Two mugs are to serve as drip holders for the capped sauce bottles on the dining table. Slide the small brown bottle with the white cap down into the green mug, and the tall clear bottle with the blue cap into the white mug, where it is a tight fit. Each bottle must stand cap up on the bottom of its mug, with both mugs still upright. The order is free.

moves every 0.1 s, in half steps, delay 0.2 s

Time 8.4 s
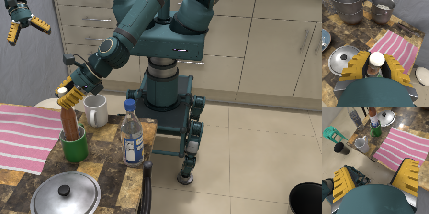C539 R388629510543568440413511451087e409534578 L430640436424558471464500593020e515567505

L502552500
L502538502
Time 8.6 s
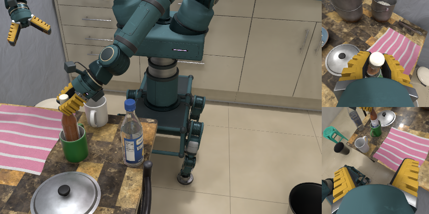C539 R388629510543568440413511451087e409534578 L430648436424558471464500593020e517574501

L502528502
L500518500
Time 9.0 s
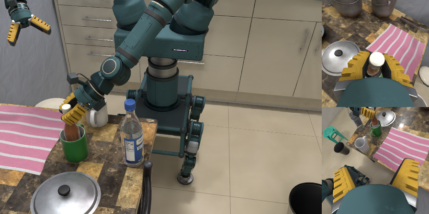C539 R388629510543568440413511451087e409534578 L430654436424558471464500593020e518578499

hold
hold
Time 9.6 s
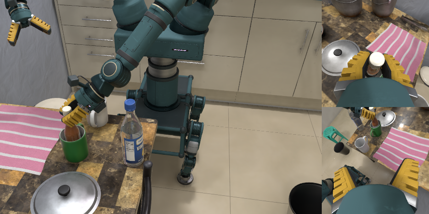C539 R388629510543568440413511451087e409534578 L430656436424558471464500593020e518580498

L500504500500500500540
L500500500500500500531
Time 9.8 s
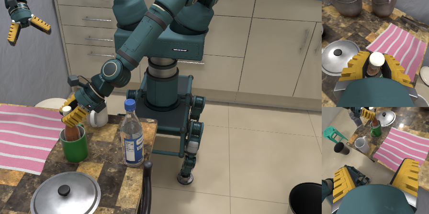C539 R388629510543568440413511451087e409534578 L430656436424558471464500593027e518580498

hold
hold
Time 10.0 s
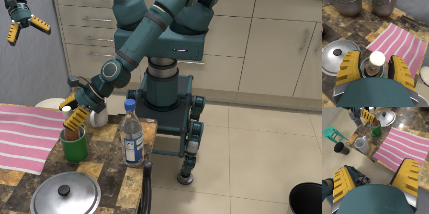C539 R388629510543568440413511451087e409534578 L430656436424558471464500593065e518580498

hold
L504494500
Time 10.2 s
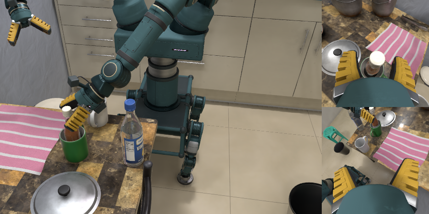C539 R388629510543568440413511451087e409534578 L430656436424558471464500593069e518580498

L512486504
L524476509
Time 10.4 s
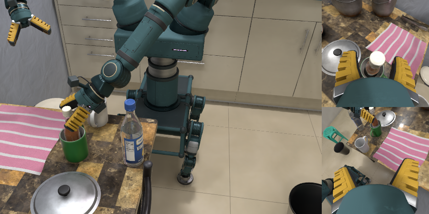C539 R388629510543568440413511451087e409534578 L430656436424558471464500593069e518580498

L535466515
L541456514
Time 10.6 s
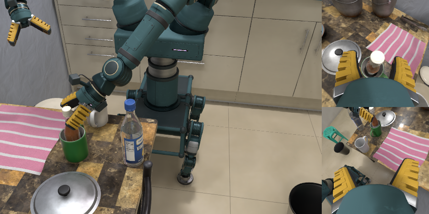C539 R388629510543568440413511451087e409534578 L432654437424558471464500593069e519579498

L541456514
L535464513
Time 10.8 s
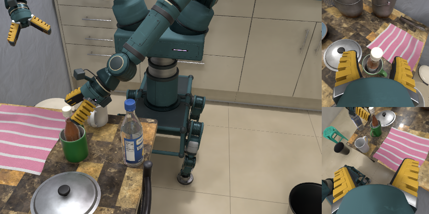C539 R388629510543568440414511451087e409534578 L436650438424558470464500593069e524575498

L524474511
L514486505
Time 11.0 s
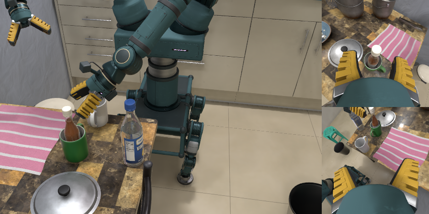C539 R388629510543568440414511451087e409534578 L440646440424558470464500593069e528570499

L504492502
L500500502
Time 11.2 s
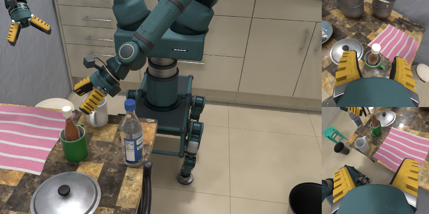C539 R388629510543568440414511451087e409534578 L442643441424558470464500593069e531567500

hold
hold
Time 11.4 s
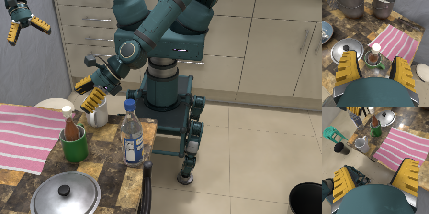C539 R388629510543568440413511451087e409534578 L442643441424558471464500593069e532566500

L510488498
L522472497
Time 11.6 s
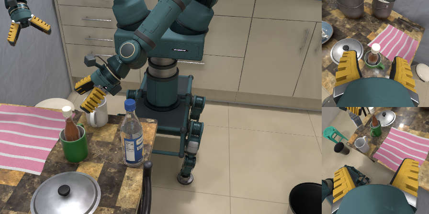C539 R388629510543568440413511451087e409534578 L442643441424558471464500593069e532566500

L540450496500498500500
L554438496
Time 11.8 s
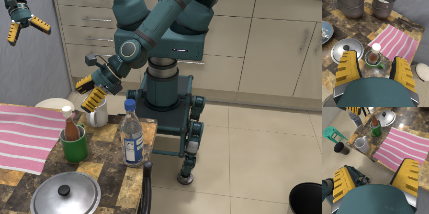C539 R388629510543568440413511451087e409534578 L444642441424558471464500593069e532565501

L568426493500498500500
L576428491500498500500
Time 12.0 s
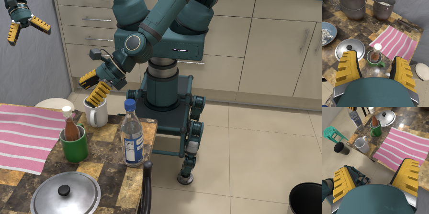C539 R388629510543568440413511451087e409534578 L448636440424558470463500593069e534561503

L588446491502496500500
L602468490502496500500
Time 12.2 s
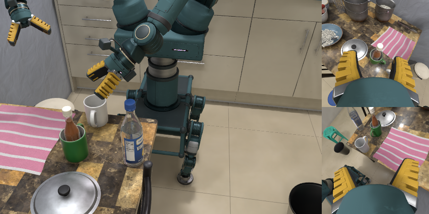C539 R388629510543568440414511451087e409534578 L456628440425558469463500593069e537555507

L608502490500496498500e555484514
L602532488500496498500e552500500
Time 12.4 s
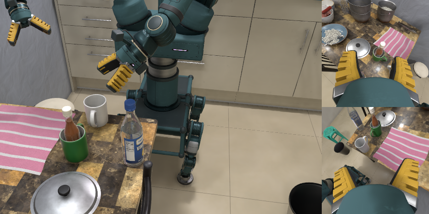C539 R388629510543567440414511451087e409534578 L465623439425558468461500592069e542549511

L584550491e548516488
L568550491500498500500e541522484
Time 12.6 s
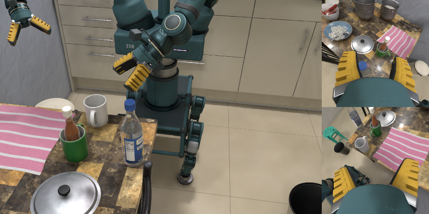C539 R388629510543567440414511451087e409534578 L479625438426559467460500591069e551547512

L548540496500498500500
L532528499
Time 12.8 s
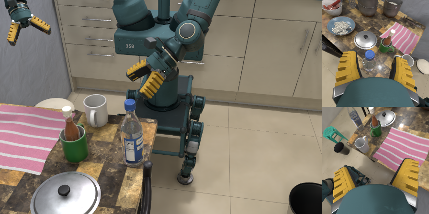C539 R388629510543568440413511451087e409534578 L486631437426559467459500591069e555550511

L514514499
hold
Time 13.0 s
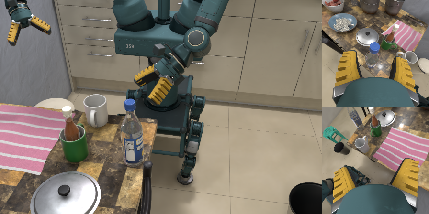C539 R388629510543568440414511451087e409534578 L489633437426559466458500591069e557551510

hold
hold
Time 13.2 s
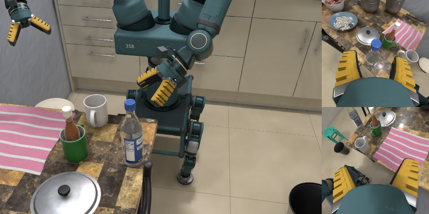C539 R388629510543568440413511451087e409534578 L491634436426559466458500591069e558551509

L490508494
L478518489
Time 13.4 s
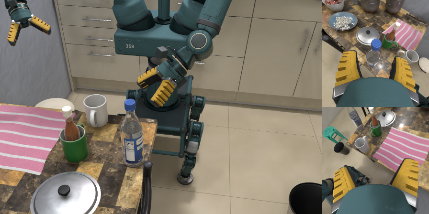C539 R388629510543568440413511451087e409534578 L491634436426559466458500591069e558551509

L463528483
L455534480500500500495
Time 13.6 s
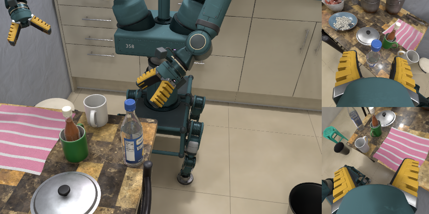C539 R388629510543568440413511451087e409534578 L488636435427559466458500591069e557553508

L455534480
L463530483500500500491
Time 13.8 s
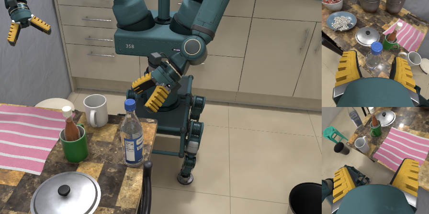C539 R388629510543568440413511451087e409534578 L485639434426559466458500591069e555555507

L473520487
L480516491
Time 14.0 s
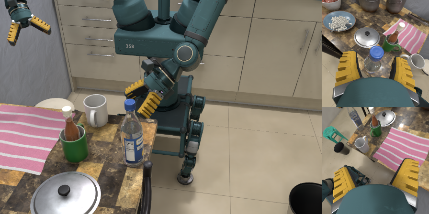C539 R388629510543568440413511451087e409534578 L481642432426559466459500591068e552559503

L488508494
L496504498
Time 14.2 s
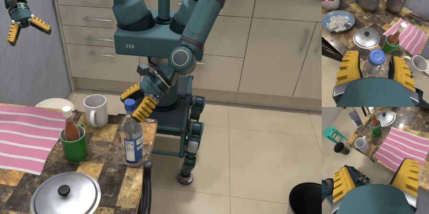C539 R388629510543568440413511451087e409534578 L478644430426559467459500591061e550561502

hold
L502500500500498500460
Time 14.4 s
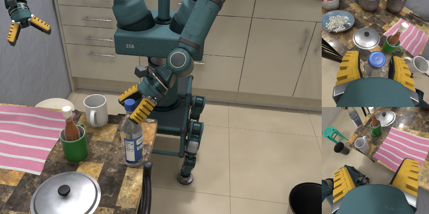C539 R388629510543568440413511451087e409534578 L477645430426559466459500591061e549563501

L500500500500500500460
L500500500500500500460
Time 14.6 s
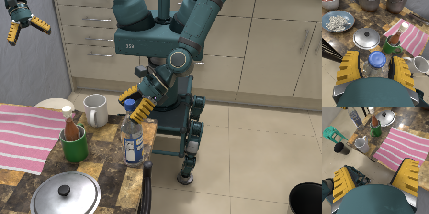C539 R388629510543568440413511451087e409534578 L477645430426559466458500591061e549563501

L500500500500500500460
L500500500500500500461
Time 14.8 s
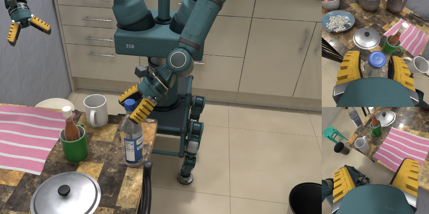C539 R388629510543568440413511451087e409534578 L477645430426559466458500591050e549563501

hold
hold
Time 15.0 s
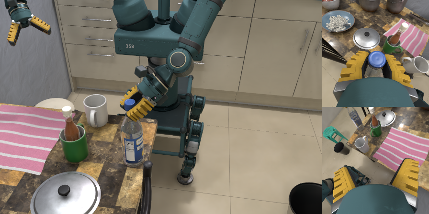C539 R388629510543568440413511451087e409534578 L477645430427559466458500591026e549563501

hold
hold
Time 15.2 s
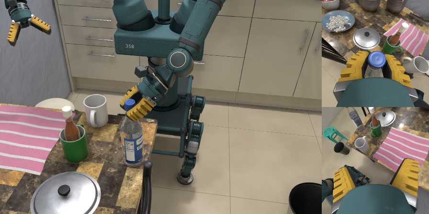C539 R388629510543568440413511451087e409534578 L477645430427559466458500591025e549563501

hold
L500486500
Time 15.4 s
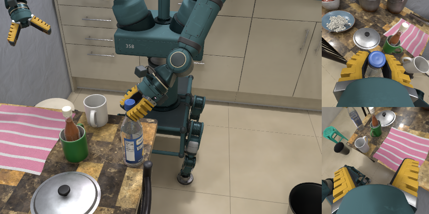C539 R388629510543568440413511451087e409534578 L477645430427559466458500591025e549563501

L500468500
L498440500
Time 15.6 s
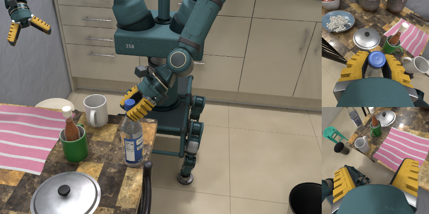C539 R388629510543568440413511451087e409534578 L477645430427559466458500591025e549563501

L498420502
L496402506
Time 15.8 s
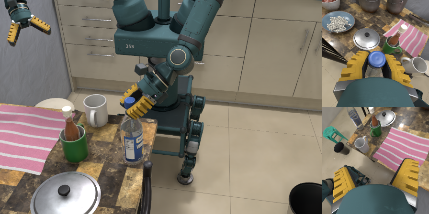C539 R388630510543568440413511451087e409534578 L477642430427559466458500591025e548561502

L493398514500502500500
L475406535500506502500
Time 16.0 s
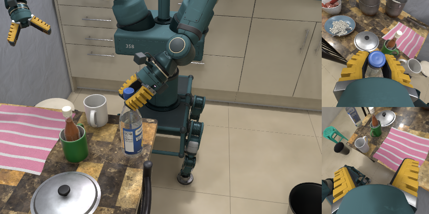C539 R388629510543568440413511451087e409534578 L477633430427559466458500591025e547556505

L458428558498510502500
L445456574498512500500
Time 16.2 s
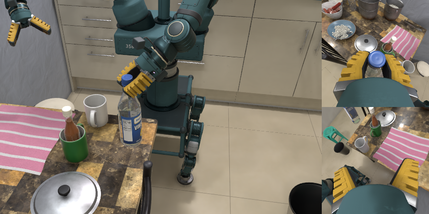C539 R388629510543568440413511451087e409534578 L476623432426559467459500591025e546550510

L441474580500514500500
L439488584502514500500
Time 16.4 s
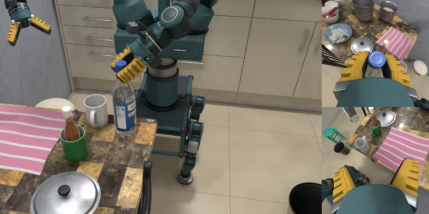C539 R388629510543568440413511451087e409534578 L471616439425559470463500593025e545545514

L441492584500514500500
L449494574500512500500
